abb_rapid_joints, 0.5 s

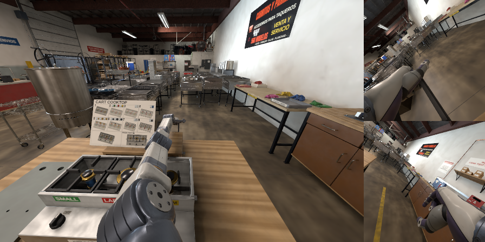R joints 73 79 -87 111 111 -8 -29, 576 -277 937, 46 34 -82, 66 48 57, 17, tips 15 24 124, 15 69 125, 7 43 74, -10 40 66, -21 39 59. L joints 43 66 8 21 43 -35 -9, 424 947 870, 18 25 -95, -53 -79 -31, 0, tips 66 -95 79, 23 -45 56, 5 -44 51, -12 -42 48, -28 -37 54. Torso joints 625. Base. Head 66 25. Camera 88 85 1369, 37 83 -43, 91 -41 0
T_ROB_R: MoveAbsJ [73.0,79.4,-86.7,110.8,110.6,-7.5,-29.3], vmax, fine, tool0;
T_ROB_R: g_MoveTo 17.0;
T_ROB_R: Set_thumb [14.8,24.2,123.9];
T_ROB_R: Set_index [15.1,69.4,125.3];
T_ROB_R: Set_middle [6.6,43.2,74.4];
T_ROB_R: Set_ring [-10.0,40.3,65.9];
T_ROB_R: Set_little [-21.1,38.7,59.4];
T_ROB_L: MoveAbsJ [43.0,66.3,8.2,20.8,42.5,-35.0,-9.1], vmax, fine, tool0;
T_ROB_L: g_MoveTo 0.0;
T_ROB_L: Set_thumb [66.2,-94.7,79.2];
T_ROB_L: Set_index [23.0,-44.6,56.0];
T_ROB_L: Set_middle [5.1,-43.6,51.4];
T_ROB_L: Set_ring [-12.1,-42.2,48.4];
T_ROB_L: Set_little [-27.6,-36.6,54.4];
Set_torso [624.7];
Set_base [0.0,0.0,0.0];
Set_head [65.9,25.1];

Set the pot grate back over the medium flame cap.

T_ROB_R: MoveAbsJ [72.7,79.5,-86.4,110.9,111.1,-7.5,-29.8], vmax, fine, tool0;
T_ROB_R: g_MoveTo 17.1;
T_ROB_R: Set_thumb [14.7,24.4,123.9];
T_ROB_R: Set_index [15.4,69.8,125.3];
T_ROB_R: Set_middle [6.6,43.3,74.6];
T_ROB_R: Set_ring [-10.1,40.3,66.1];
T_ROB_R: Set_little [-20.7,38.7,59.4];
T_ROB_L: MoveAbsJ [41.1,65.9,8.3,21.3,42.3,-35.4,-8.2], vmax, fine, tool0;
T_ROB_L: Set_thumb [64.7,-95.2,79.6];
T_ROB_L: Set_index [23.0,-47.9,55.4];
T_ROB_L: Set_middle [5.0,-46.4,52.8];
T_ROB_L: Set_ring [-12.5,-44.3,46.7];
T_ROB_L: Set_little [-27.7,-36.9,53.2];
